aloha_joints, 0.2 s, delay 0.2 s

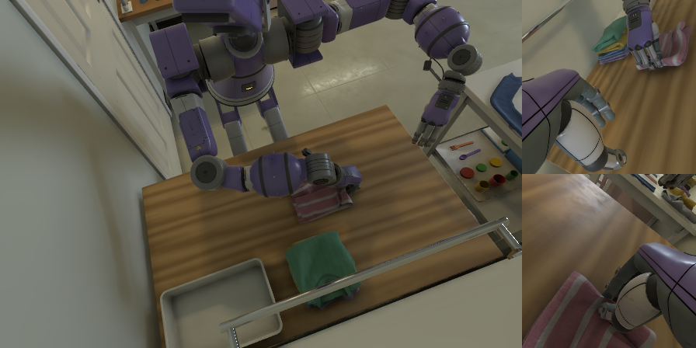R joints 98 7 -79 85 75 -61 -18, 458 169 23, 0 -2 -100, 0 100 -2, 0, tips 17 45 121, 21 59 125, 4 57 125, -13 53 122. L joints 118 99 -92 98 132 -57 -66, 427 425 122, 11 -13 -98, -64 75 -17, 40, tips 15 -19 125, 21 -74 125, 4 -74 126, -12 -75 122. Torso joints 327. Base. Camera 811 -122 872, -50 6 -86, 31 94 -11
[2.067, 1.725, -1.613, 1.712, 2.303, -0.991, -1.150, 0.41, 0.015, -0.019, 0.125, 0.021, -0.074, 0.125, 0.004, -0.074, 0.126, -0.012, -0.075, 0.122, 1.719, 0.121, -1.375, 1.482, 1.313, -1.060, -0.313, 0.00, 0.017, 0.045, 0.121, 0.021, 0.059, 0.125, 0.004, 0.057, 0.125, -0.013, 0.053, 0.122, 0.327, 0.000, 0.000, 0.000]

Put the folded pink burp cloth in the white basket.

[2.067, 1.725, -1.613, 1.712, 2.303, -0.991, -1.150, 0.42, 0.015, -0.020, 0.125, 0.021, -0.074, 0.125, 0.004, -0.074, 0.126, -0.012, -0.074, 0.122, 1.777, 0.139, -1.340, 1.533, 1.352, -1.141, -0.272, 0.00, 0.019, 0.068, 0.109, 0.020, 0.039, 0.117, 0.005, 0.048, 0.121, -0.013, 0.052, 0.122, 0.327, 0.000, 0.000, 0.000]
